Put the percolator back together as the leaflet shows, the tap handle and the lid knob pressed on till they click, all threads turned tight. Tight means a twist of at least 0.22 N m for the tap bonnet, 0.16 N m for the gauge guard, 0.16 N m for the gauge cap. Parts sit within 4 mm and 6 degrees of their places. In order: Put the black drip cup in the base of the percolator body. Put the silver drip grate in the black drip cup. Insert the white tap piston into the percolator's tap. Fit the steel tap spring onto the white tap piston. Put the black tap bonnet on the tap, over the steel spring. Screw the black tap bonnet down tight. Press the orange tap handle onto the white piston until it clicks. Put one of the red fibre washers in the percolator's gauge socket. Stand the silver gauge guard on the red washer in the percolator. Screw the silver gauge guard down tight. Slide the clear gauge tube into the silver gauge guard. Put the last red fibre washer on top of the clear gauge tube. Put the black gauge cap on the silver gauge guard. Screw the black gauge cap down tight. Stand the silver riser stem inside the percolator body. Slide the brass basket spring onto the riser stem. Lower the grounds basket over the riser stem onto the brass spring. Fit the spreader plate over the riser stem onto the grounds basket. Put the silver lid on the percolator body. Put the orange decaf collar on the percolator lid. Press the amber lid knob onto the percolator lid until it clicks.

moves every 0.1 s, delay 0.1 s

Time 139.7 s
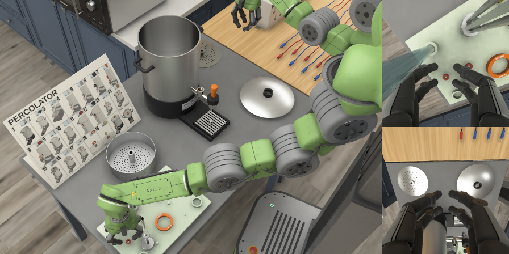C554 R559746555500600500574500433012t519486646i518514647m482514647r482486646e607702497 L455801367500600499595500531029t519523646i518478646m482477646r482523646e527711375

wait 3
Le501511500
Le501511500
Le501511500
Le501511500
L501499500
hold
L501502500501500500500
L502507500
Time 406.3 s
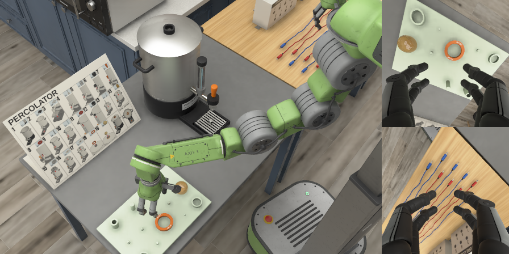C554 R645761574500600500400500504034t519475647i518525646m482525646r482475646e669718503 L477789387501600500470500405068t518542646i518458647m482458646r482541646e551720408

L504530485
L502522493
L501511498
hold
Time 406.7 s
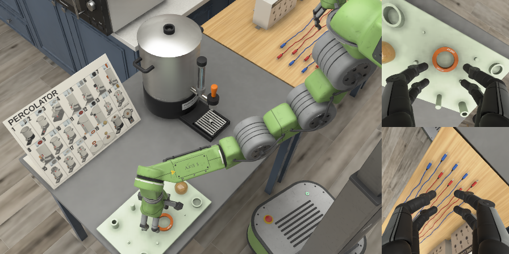C554 R644761574500600500400500504034t519475647i518525646m482525646r482475646e669718503 L478801382500600500470500405068t518542646i518458647m482458646r482541646e550723405

hold
hold
hold
hold
L500499501
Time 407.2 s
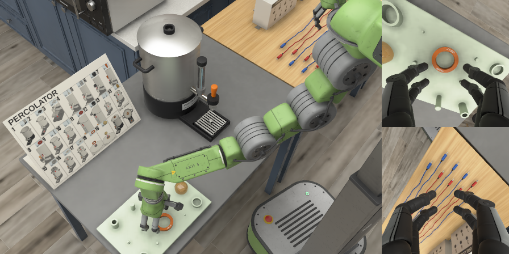C554 R645761574500600500400500504034t519475647i518525646m482525646r482475646e669718503 L478801382500600500470500405068t518542646i518458647m482458646r482541646e550724405

hold
hold
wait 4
L502505499500499500500
L504510499501499500500
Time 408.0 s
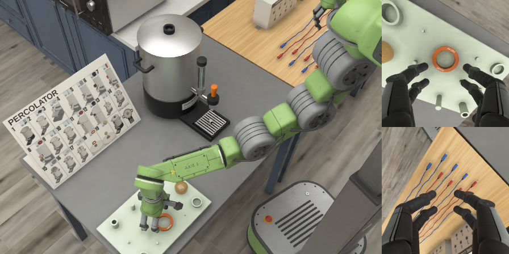C554 R645761574500600500400500504034t519475647i518525646m482525646r482475646e669718503 L478801382500600500470500405068t518542646i518458647m482458646r482541646e550723405

L504511499
L502509499
hold
hold
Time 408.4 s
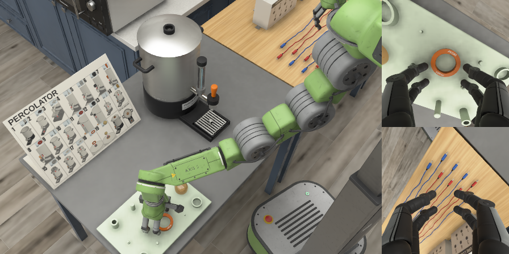C554 R644761574500600500400500504034t519475647i518525646m482525646r482475646e669718503 L479806382500600500470500404068t518542646i518458647m482458646r482541646e550724405

L501499500
hold
Lt500495500i500505500m500505500r500495500
hold
Lt500495500i500505500m500505500r500495500
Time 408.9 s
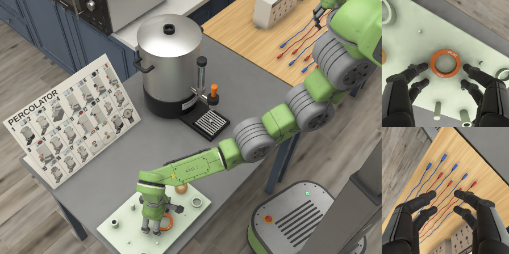C554 R645761574500600500400500504034t519475647i518525646m482525646r482475646e669718503 L479806382500600500470500404066t518541646i518459647m482459647r482541646e550724405

Lt500495500i500505500m500505500r500495500
Lt500495500i500505500m500505500r500495500
Lt500499500i500501500m500505500r500495500
Lt500501500m500505500r500495500
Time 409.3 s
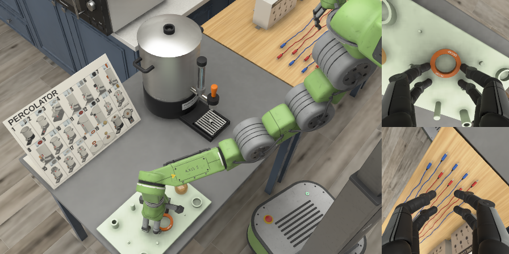C554 R645761574500600500400500504034t519475647i518525646m482525646r482475646e669718503 L479806382500600500470500404056t518535647i518464647m482465647r482534646e550724405

Lm500505500r500496500
Lm500505500r500496500
Lm500505500r500496500
Lm500505500r500496500
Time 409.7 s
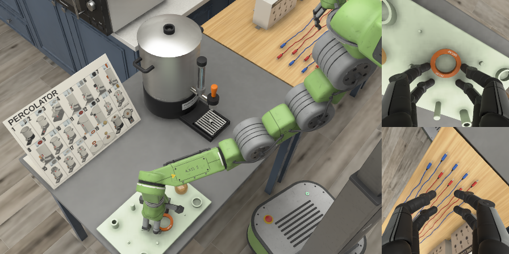C554 R645761574500600500400500504034t519475647i518525646m482525646r482475646e669718503 L479806382500600500470500404057t518536647i518463647m482471647r482529646e550724405

Lm500505500r500496500
Lm500505500r500496500
Lm500505500r500496500
Lm500505500r500496500
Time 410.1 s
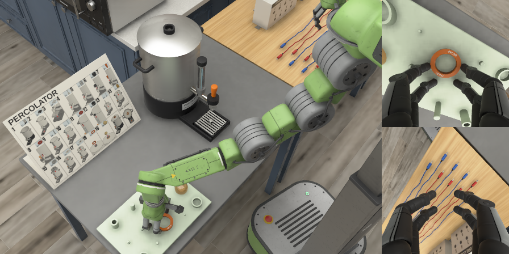C554 R645761574500600500400500504034t519475647i518525646m482525646r482475646e669718503 L479806382500600500470500404057t518536647i518463647m482477647r482524646e550724405

Lm500505500r500496500
Lm500505500r500496500
Lm500505500r500496500
Lm500505500r500496500
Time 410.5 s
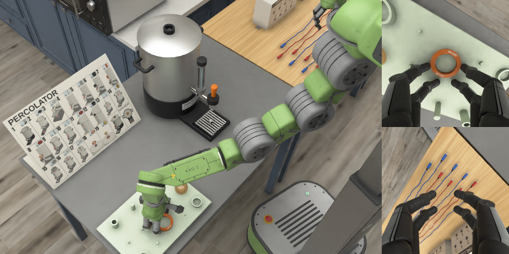C554 R645761574500600500400500504034t519475647i518525646m482525646r482475646e669718503 L479806382500600500470500404057t518536647i518463647m482482647r482520646e550724405

Lm500505500r500496500
Lm500505500r500496500
Lm500505500r500496500
Lm500505500r500496500
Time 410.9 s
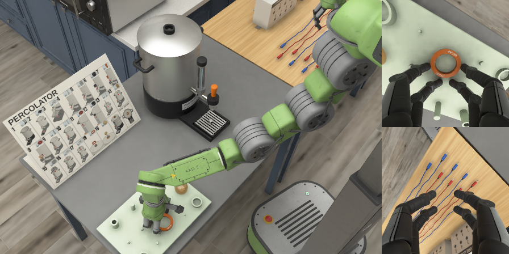C554 R645761574500600500400500504034t519475647i518525646m482525646r482475646e669718503 L479806382500600500470500404057t518536647i518463647m482488647r482515646e550724405

Lm500505500r500496500
Lm500505500r500496500
Lr500496500
Lr500496500
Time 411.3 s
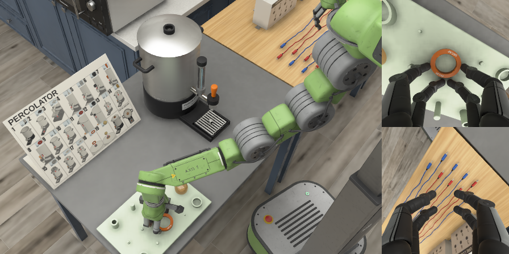C554 R645761574500600500400500504034t519475647i518525646m482525646r482475646e669718503 L479806382500600500470500404057t518536647i518463647m482494647r482511646e550724405

Lr500495500
Lr500495500
Lt500496499i500506499m500506497r500495497
Lt500493499i500510498m500510495r500492495
